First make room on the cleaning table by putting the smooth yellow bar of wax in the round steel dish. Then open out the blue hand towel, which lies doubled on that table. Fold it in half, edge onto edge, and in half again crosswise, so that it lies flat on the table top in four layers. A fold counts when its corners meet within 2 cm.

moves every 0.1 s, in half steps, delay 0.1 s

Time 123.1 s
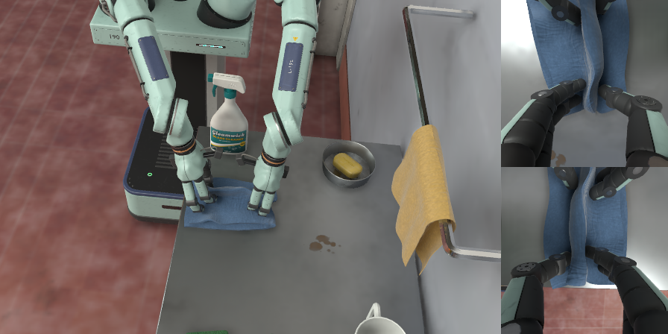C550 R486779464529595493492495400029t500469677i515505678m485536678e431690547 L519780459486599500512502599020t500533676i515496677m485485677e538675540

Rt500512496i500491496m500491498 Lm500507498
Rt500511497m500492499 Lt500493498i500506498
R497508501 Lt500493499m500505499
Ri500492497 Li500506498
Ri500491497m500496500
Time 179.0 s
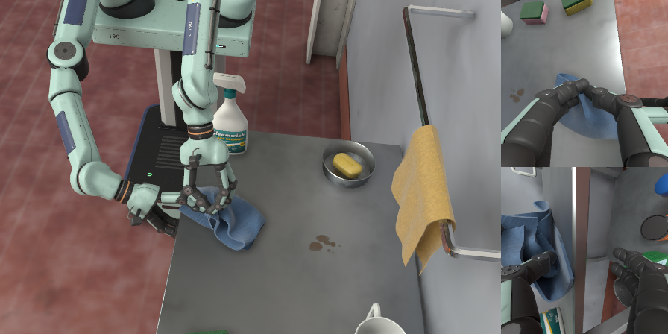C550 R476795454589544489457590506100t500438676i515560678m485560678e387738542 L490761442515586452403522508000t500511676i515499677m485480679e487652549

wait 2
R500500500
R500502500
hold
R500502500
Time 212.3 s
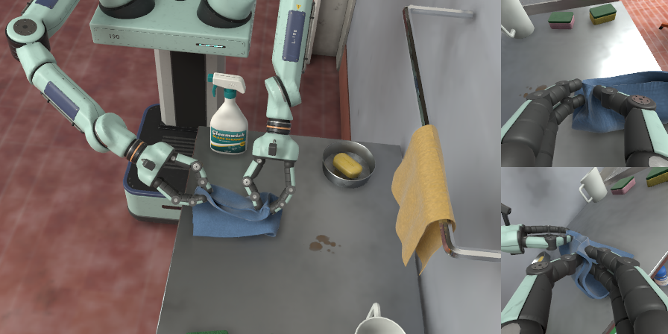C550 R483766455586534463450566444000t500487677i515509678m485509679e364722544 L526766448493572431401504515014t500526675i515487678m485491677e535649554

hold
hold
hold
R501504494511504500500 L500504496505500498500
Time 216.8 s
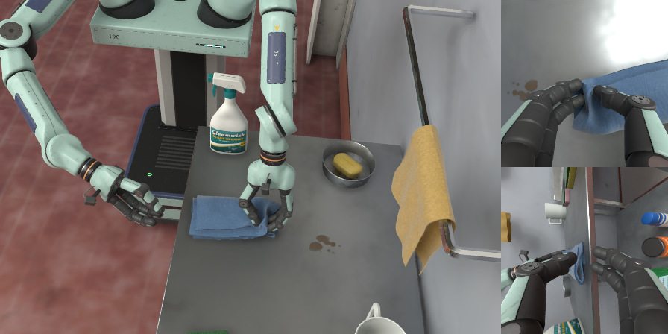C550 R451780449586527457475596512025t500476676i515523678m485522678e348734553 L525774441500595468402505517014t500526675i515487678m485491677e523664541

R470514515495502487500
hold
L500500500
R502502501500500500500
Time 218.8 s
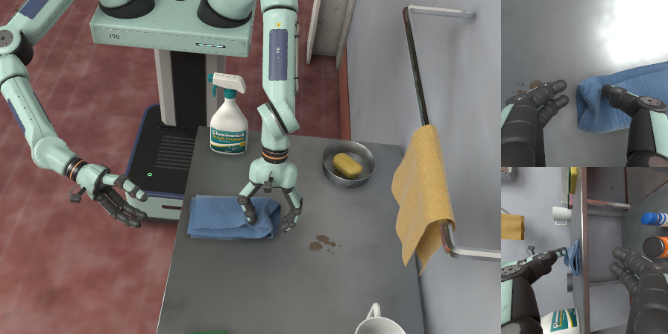C550 R442783454587521455481598509096t500440677i515558678m485558678e341743560 L526770441500595468402505516060t500542676i515459678m485459678e523663542

R492502503 L484450506498496499500
R491502505 L468444508498492499500e479462519
R491504505 L451442512499486497500e463458521
R492502503 L442444514499482497500e447458521
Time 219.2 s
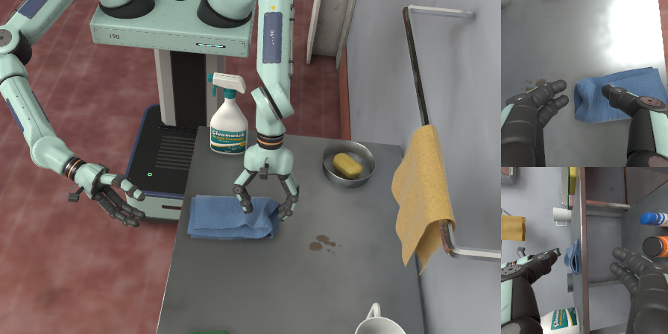C550 R440784455587521455482598510097t500440677i515559678m485558678e340743562 L520759442502594466401506510060t500542676i515459678m485459678e519654546

R493502506 L442448514497484497500
R494502504 L457462510499488497500
L481482505
R500500500 L497498501500498500500
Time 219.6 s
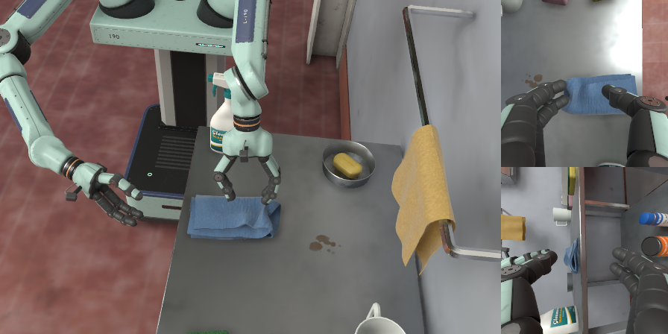C550 R439784456587520455482598510097t500440677i515559678m485558678e339743562 L511751445507594465400508502060t500542676i515459678m485459678e510649549

hold
hold
hold
hold
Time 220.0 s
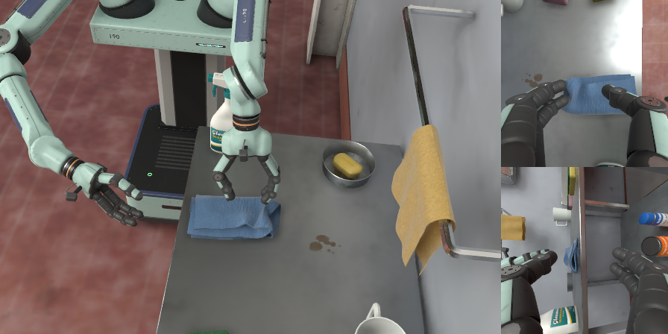C550 R439784456587521455482598510097t500440677i515559678m485558678e339743562 L511751444507593465400508502060t500542676i515459678m485459678e510648549

R502502520500510500500 L495510507506500501500t500497500i500504500m500503500
R505502544499520502500 L492518514514500502500t500495500i500505500m500505500
R505502559500528500500 L488526519518500503500
R504502561498530499500 L487528520520500504500t500495499i500504499m500504499
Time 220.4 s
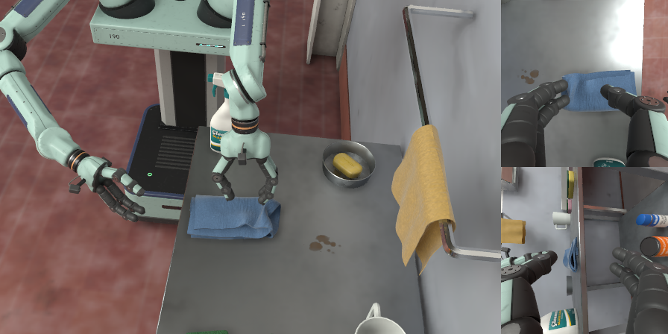C550 R439784462581521445483598512097t500440677i515559678m485558678e332745569 L510754447506596473400506502052t500538676i515463678m485463678e510651547

R505504563498532499500 L486534522520500504500t500500501i500501500m500501500
R505504563500532500500 L488532523521500502500t500500501
R509502565500532500500 L487534525523500503500
R510504563500532500500 L486534522523500503500
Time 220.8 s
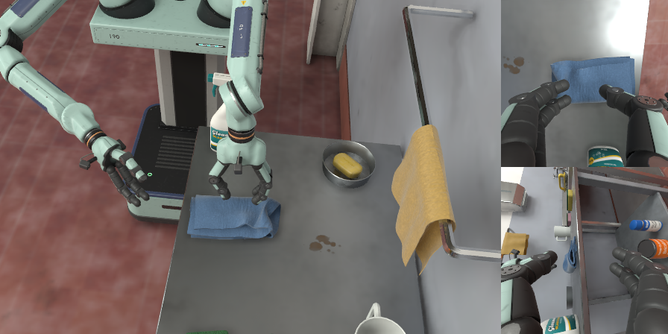C550 R440785475566521428486598515097t500440677i515559678m485558678e326753580 L507761452503599488400504503051t500537677i515464678m485464678e509658543

R513504562500534500500 L487538520520500504500
R515504561500534500500 L491536516516500503500
R519504563499534502500 L495530511510500502500
R521506557499534502500 L496524505
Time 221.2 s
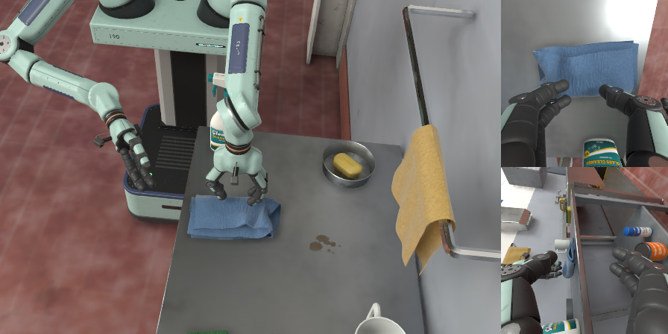C550 R443786488547521414490598518097t500440677i515559678m485558678e331769589 L505769456501600499400501503051t500537677i515464678m485464678e508666539

R520504550500532500500 L498520504502500501500
R522506546500530500500e565562515 L499516502
R521506542500528500500e551522476 L500514500
R523504538498526499500e546498448 L500512500
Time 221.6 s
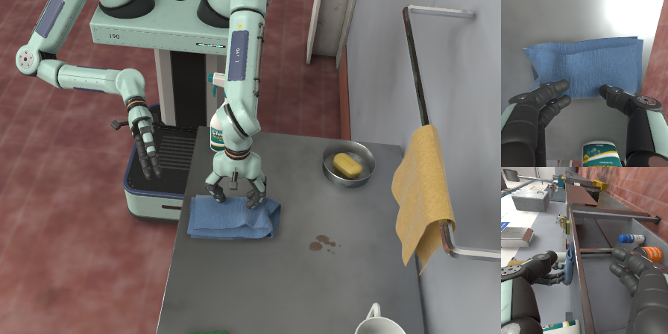C550 R446787498528521406494598520097t500440677i515559678m485558678e343782592 L505772456501600500400501503051t500537677i515464678m485464678e508667538

R522504535500526500500e550490434 L500512500
R523506534499526502500e559484429 L500512500
R523504532499524502500e562480431 L500512500
R522504529500522500500e566480433 L500510500
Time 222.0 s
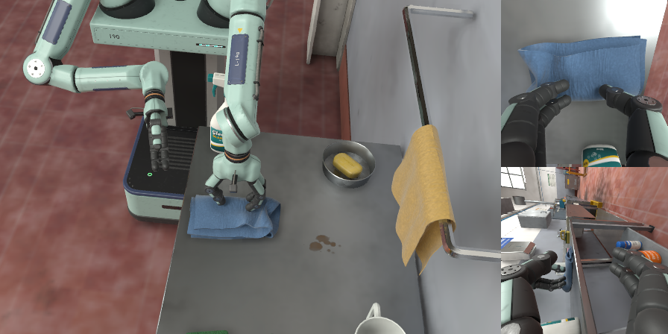C550 R450787505514520403497598520097t500440677i515559678m485558678e350780582 L505774456501600500400501503051t500537677i515464678m485464678e508668537

R520504530500522500500e571478435 L500510500
R519506528502522501500e574478440 L500510500
R518504525501520503500e575478447 L502510501
R517504522501520503500e574478454 L502512501
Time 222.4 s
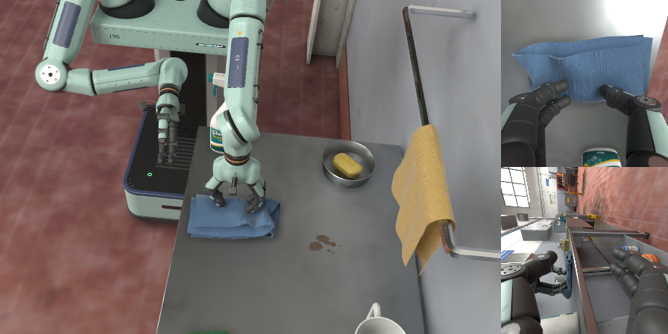C550 R453788512498521402501598521097t500440677i515559678m485559678e367774566 L505777456501600500400501503050t500537677i515464678m485464678e508670537

R515500520499516502500e566480463 L500510500t500500499m500501500
R511500509e541490481 L500508500
R504500500500504500500e516500494
R501500498e504502500
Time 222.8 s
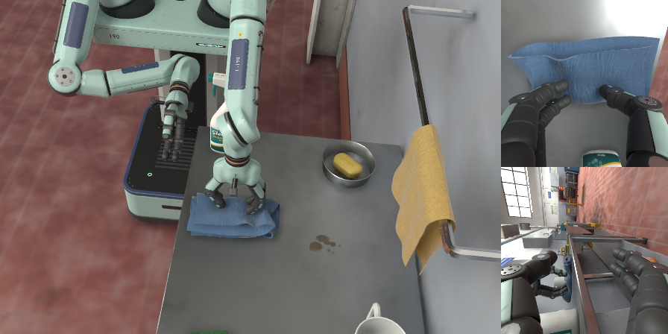C550 R455788514491520402501598520097t500440677i515559678m485559678e375771561 L505778456501600500400501503050t500537676i515465678m485465678e508670537

hold
hold
L496504498500508500500
L493504497500520500500t500499501
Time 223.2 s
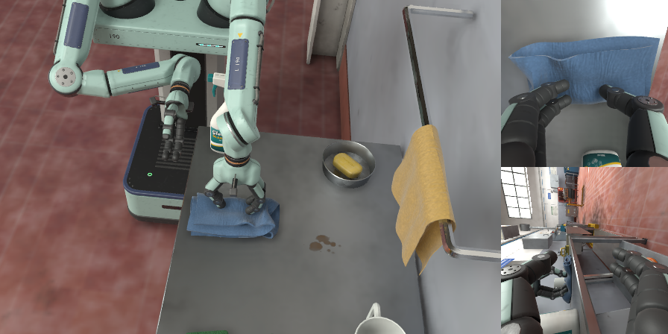C550 R455788515491521403502598520097t500440677i515559678m485559678e375771561 L505778456501600500400501505050t500537676i515464678m485465678e508670537

L489506495502530501500
L487506494502536501500t500500501
L486506492500538500500
L485506494500540500500
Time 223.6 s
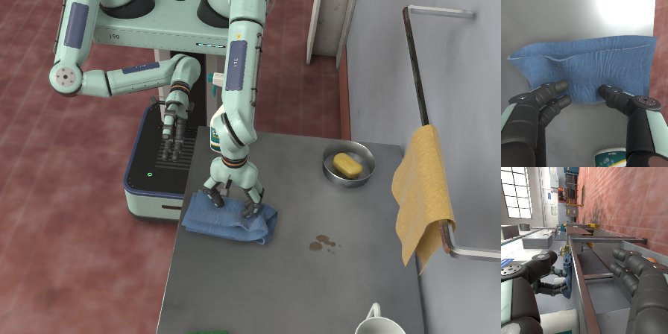C550 R455788514491521403502598521097t500440677i515559678m485559678e375771561 L503778455501600500404501528048t500536677i515464678m485465678e508672536

L485506494500540500500t500502501i500501500
L485506494502538501500
L485506494502538501500m500499501
L485506494500538500500t500502500
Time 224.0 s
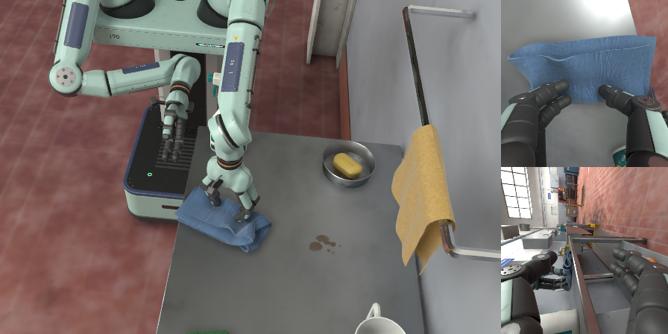C550 R455788514491521403502598521097t500440677i515559678m485559678e375771561 L500778453501600500415501553049t500536677i515464678m485465678e508674535

L483506495500538500500
L483506495500540500500m500499500
L481506494500540500500t500502500
L480506496500540500500
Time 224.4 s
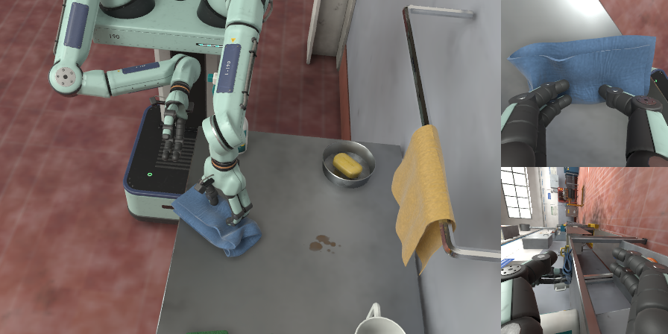C550 R455788514491521403502598521097t500440677i515559678m485559678e375771561 L496778452501600499432502574049t500536677i515464678m485465678e507675535

L478506495502538501500t500502500m500498500
L476506494502538501500
L476506494500538500500t500502500i500501500
L474506495500540500500
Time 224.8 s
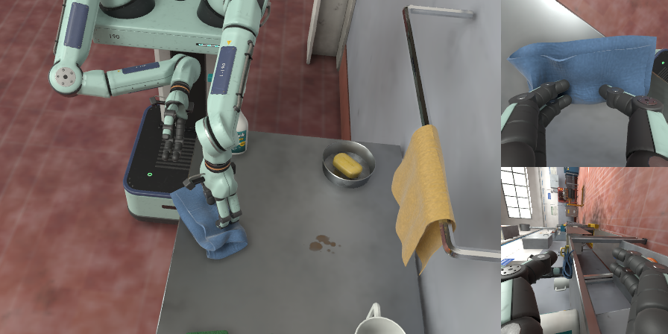C550 R455788514491521403502598521097t500440677i515559678m485559678e375771561 L492778451501600499454501589050t500537676i515464678m485465678e506678534

L470506498500540500500
L468506497502540501500t500502501
L460506498502538501500
L451506498500536500500
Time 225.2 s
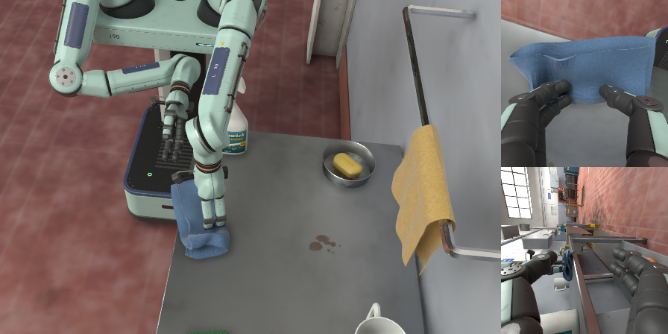C550 R455788514491521403502598521097t500440677i515559678m485559678e375771561 L486778450500600499480501598051t500538677i515465678m485465678e503680533

L444506500500530500500
L443506502500524500500t500500501
L458508502500514500500
hold
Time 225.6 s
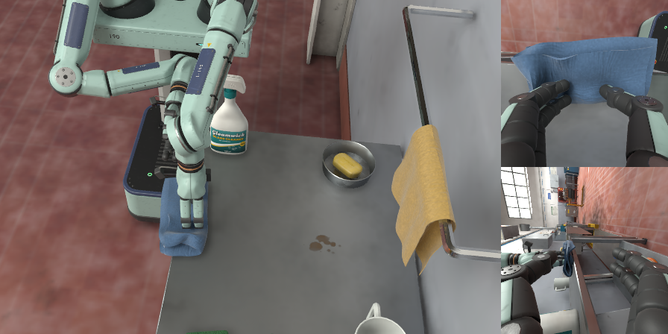C550 R455788514491521403502598521097t500440677i515559678m485559678e375771561 L476778450500600498497502600050t500538677i515465678m485465678e498682533

Lm500498501
Lt500500499
hold
hold
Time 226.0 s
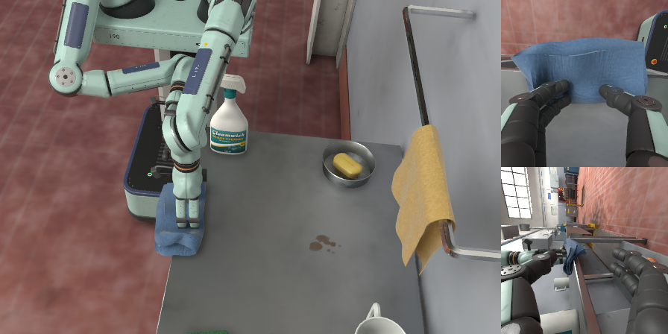C550 R455788515491521403502598520097t500440677i515559678m485559678e375771561 L475778450500600498497502600050t500537677i515465678m485464678e498682533

Li500500501
Lm500499500
Li500499501
hold
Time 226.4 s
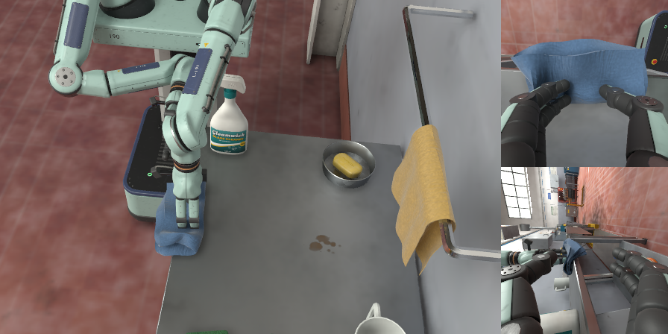C550 R455788514491521403502598520097t500440677i515559678m485559678e375771561 L475778450500600498497502600050t500537676i515465678m485464678e498682533

Li500499500
hold
Lt500499501
hold
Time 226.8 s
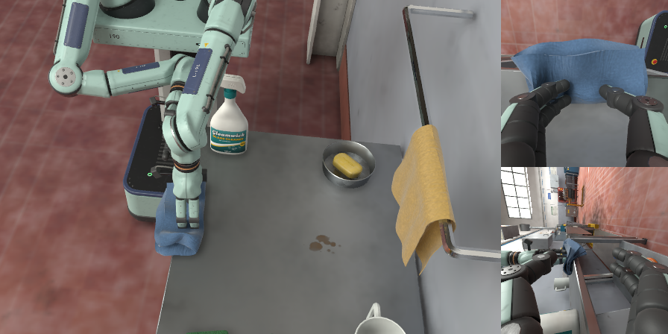C550 R455788514491521403502598520097t500440677i515559678m485559678e375771561 L475778450500600498497502600050t500537676i515465678m485464678e498682533

hold
Li500498500m500499500
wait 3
L507506499
L519506495t500500499
L533506495
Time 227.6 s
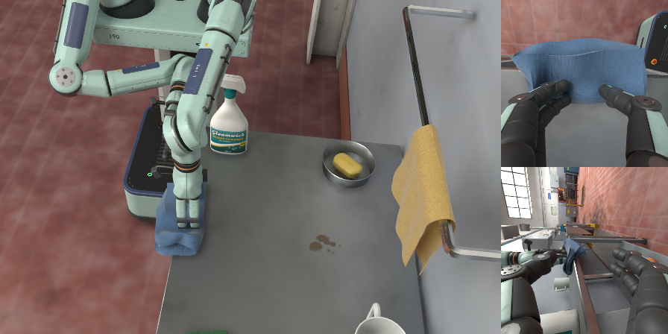C550 R455788515491521403502598520097t500440677i515559678m485559678e375771561 L476778450500600498498502600050t500537677i515465678m485464678e499682533

L540506493i500498501
L542506494503500499500
L542506494i500499501
L540508493m500501500
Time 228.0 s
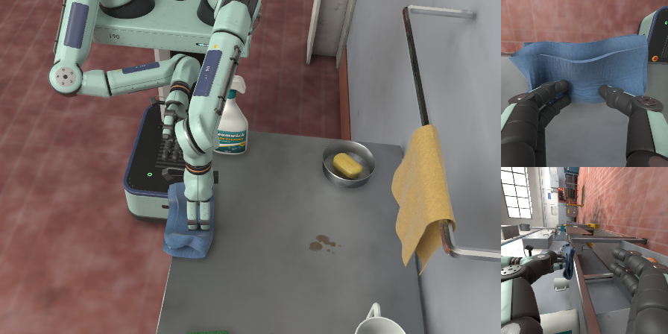C550 R455788514491521403502598521097t500440677i515559678m485559678e375771561 L484778448500600499498501600050t500536676i515464678m485464678e502683532

L540506493i500499501
L542506494t500501501
L542506494500498500500
L544508493500490500500
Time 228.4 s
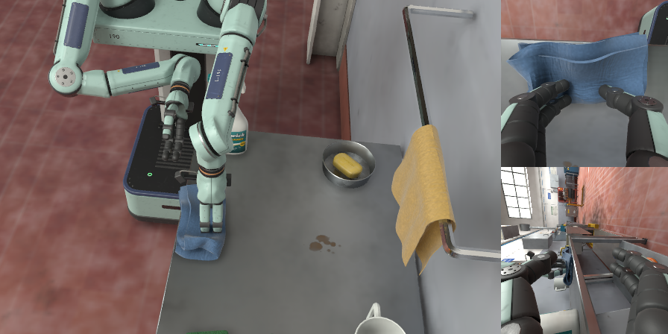C550 R455788514491521403502598521097t500440677i515559678m485559678e375771561 L492778447500600499497501600050t500537677i515465678m485465678e506684532

L544508493501478498500
L544506493501468498500m500499500
L542506494501464498500
L539508495503464499500
